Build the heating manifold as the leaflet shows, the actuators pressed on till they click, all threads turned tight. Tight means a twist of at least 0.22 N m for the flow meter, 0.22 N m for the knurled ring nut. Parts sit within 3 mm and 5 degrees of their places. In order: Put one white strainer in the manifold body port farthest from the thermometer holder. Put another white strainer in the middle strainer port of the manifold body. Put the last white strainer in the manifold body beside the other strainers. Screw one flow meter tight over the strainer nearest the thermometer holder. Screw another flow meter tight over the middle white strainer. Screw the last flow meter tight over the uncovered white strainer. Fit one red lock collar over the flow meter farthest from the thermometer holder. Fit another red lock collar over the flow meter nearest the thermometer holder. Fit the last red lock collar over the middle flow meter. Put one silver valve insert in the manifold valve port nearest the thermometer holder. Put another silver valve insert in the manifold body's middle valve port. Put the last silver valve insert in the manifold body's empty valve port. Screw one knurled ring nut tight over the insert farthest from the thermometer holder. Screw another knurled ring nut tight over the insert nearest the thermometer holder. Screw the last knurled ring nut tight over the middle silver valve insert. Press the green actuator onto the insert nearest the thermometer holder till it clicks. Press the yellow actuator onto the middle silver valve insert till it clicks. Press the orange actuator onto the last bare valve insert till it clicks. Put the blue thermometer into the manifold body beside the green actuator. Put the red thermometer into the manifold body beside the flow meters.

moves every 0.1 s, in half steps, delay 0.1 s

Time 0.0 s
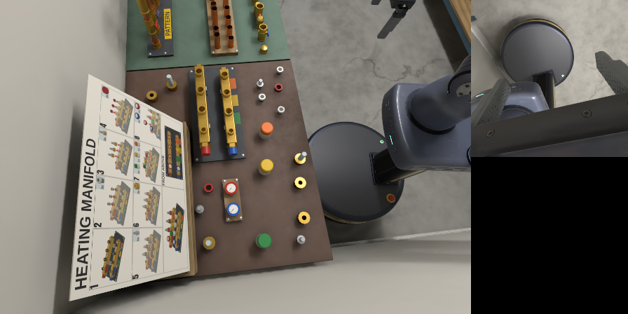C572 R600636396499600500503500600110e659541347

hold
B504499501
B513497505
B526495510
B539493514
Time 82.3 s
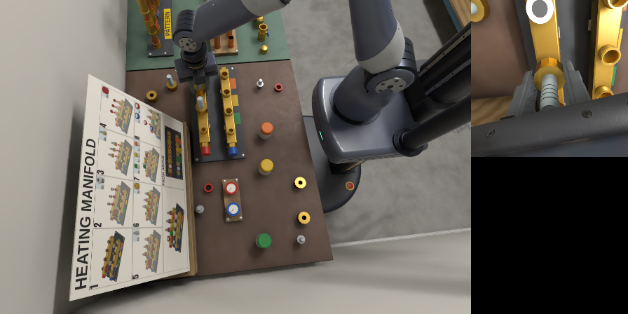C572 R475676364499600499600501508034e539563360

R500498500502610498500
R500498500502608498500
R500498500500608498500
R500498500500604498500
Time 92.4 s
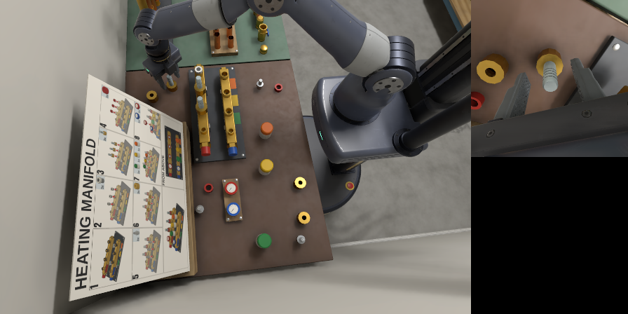C572 R447694380500600500566500575054e518591369

R502530500
R502518500500500500472
R502510500
R502506500
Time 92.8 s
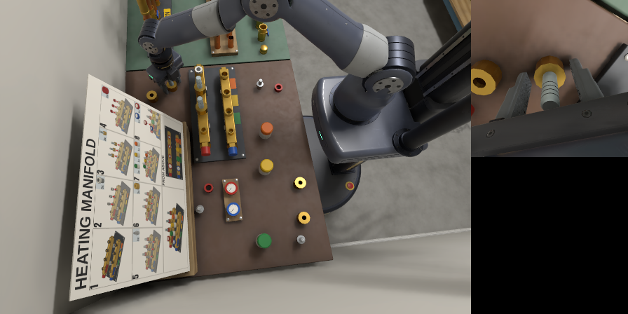C572 R447699380500600500565500576042e517594369

hold
hold
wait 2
R502484500
R502464500500494500500
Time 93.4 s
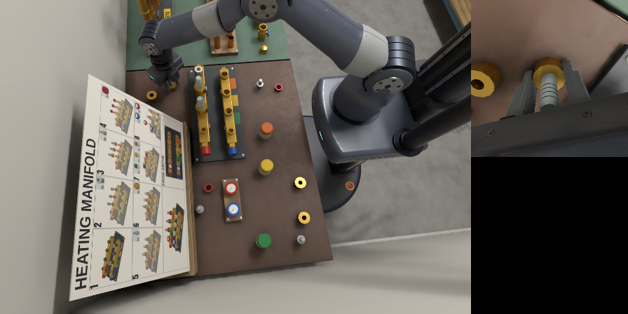C572 R447699380500600500565500576034e517593369

R502434502500474500500
R504414502500450500500
R508408502500430500500
R516414501500418500500
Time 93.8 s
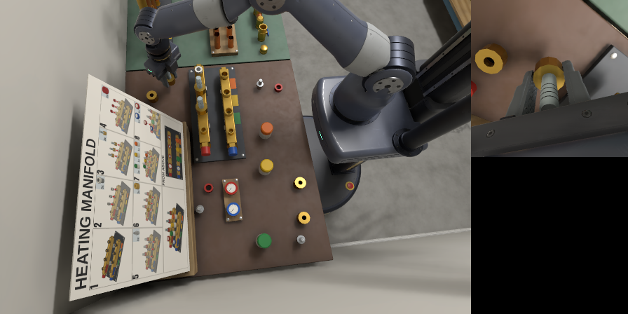C572 R447684380500600500544500590034e522584368

R532432502498416498500
R550448501498416498500
R564464503500414500500
R576474504500416500500
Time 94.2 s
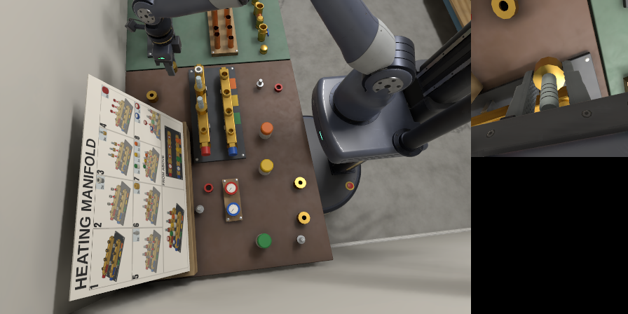C572 R455671380500600500482500598034e531572368

R580484504500430500500
R574492502500444500500
R552502501500466500500
R528510501
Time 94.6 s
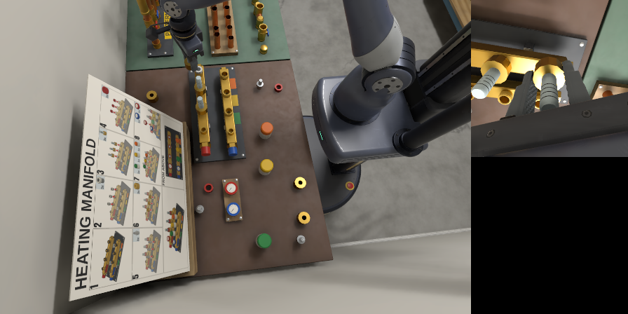C572 R471669381499600500439500579034e540563367

R510508499500498498500
hold
hold
R502498502
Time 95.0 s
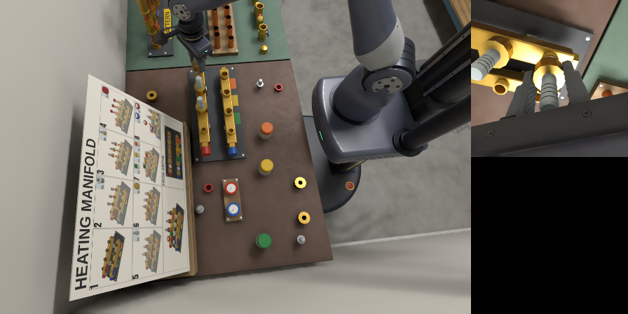C572 R473670381500600500437500577034e540563367

hold
hold
R502508500
R502518500
R502520500
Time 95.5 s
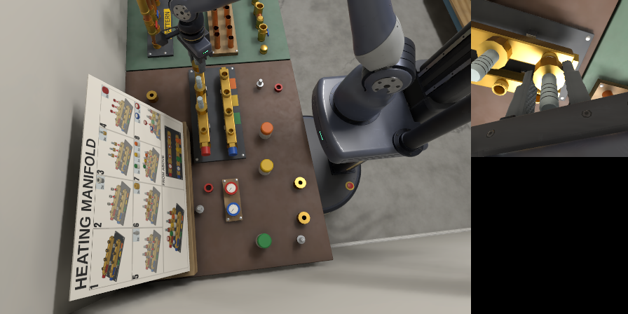C572 R473672381500600500437500578034e539564368

R502518500
R502518500
R502518500
R502512500
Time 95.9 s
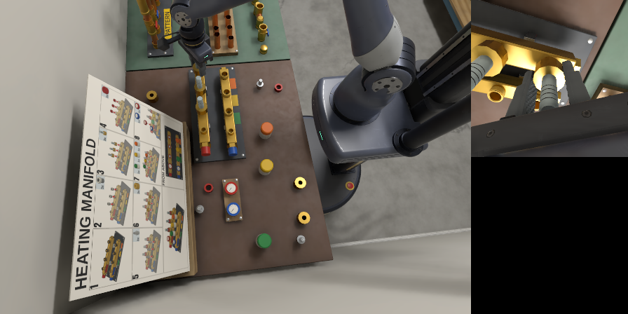C572 R473676381500600500437500578034e538565368

hold
hold
R502510500500548500500
R502510500500596500500
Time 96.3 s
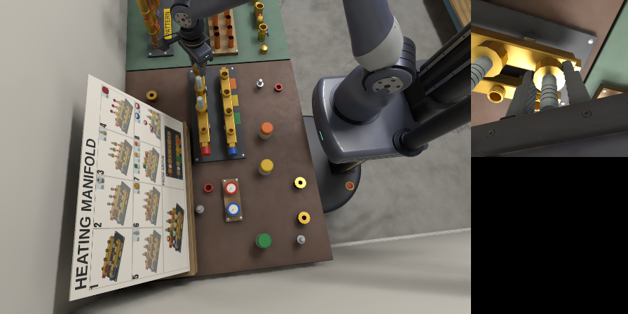C572 R473676381500600500448500586034e538565368

R502508498500614500500
R502508498502618500500
R502508498502622500500
R502508498502618500500
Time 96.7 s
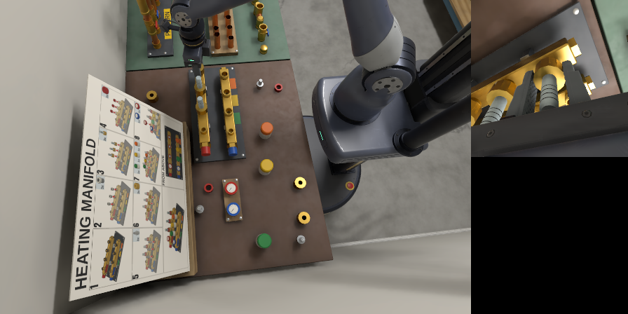C572 R473676381500600499531501595034e538565368

R502508498502616500500
R502508498502620500500
R502508498502618500500
R502508498502618498500
